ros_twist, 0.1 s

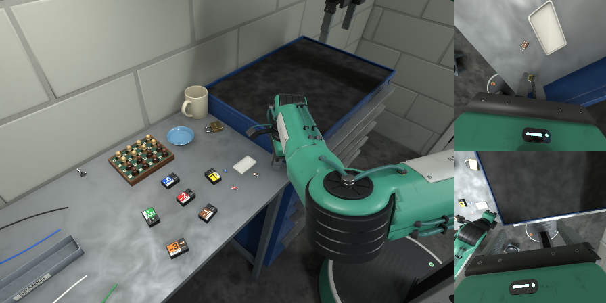R 568 108 1242, 0 0 -100, 0 -100 0, 110. L 529 342 919, 1 1 -100, 75 -67 0, 10. Camera 260 849 1545, 47 -51 -72, -72 -70 3

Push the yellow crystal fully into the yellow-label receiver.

right_twist: {linear: {x: 0.000, y: 0.000, z: 0.000}, angular: {x: 0.00, y: 0.00, z: 0.00}}
right_gripper: {position: 0.110}
left_twist: {linear: {x: -0.003, y: 0.003, z: -0.014}, angular: {x: 0.00, y: 0.00, z: 0.00}}
left_gripper: {position: 0.009}
